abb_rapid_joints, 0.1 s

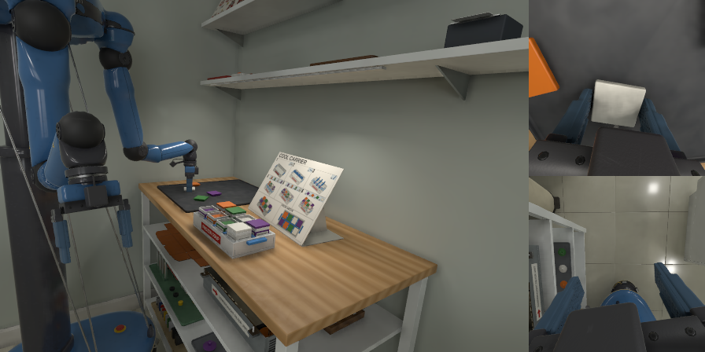R joints 50 -6 128 0 -104 0, 309 -488 965, 20 -24 -95, -76 -65 0, 94. L joints 54 6 90 0 -96 -44, 310 535 819, -1 0 -100, 17 -99 0, 63. Torso joints 739. Base. Camera 563 -1026 1232, 9 97 -20, 99 -8 6
T_ROB_R: MoveAbsJ [49.9,-6.0,128.5,-0.2,-104.4,-0.1], vmax, fine, tool0;
T_ROB_R: g_MoveTo 94.0;
T_ROB_L: MoveAbsJ [54.1,6.1,89.8,-0.3,-96.1,-44.2], vmax, fine, tool0;
T_ROB_L: g_MoveTo 63.4;
Set_torso [739.4];
Set_base [0.0,0.0,0.0];

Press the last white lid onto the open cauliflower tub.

T_ROB_L: MoveAbsJ [54.0,6.1,89.9,-0.3,-96.2,-44.1], vmax, fine, tool0;
T_ROB_L: g_MoveTo 29.8;
Set_base [-0.1,0.0,0.0];
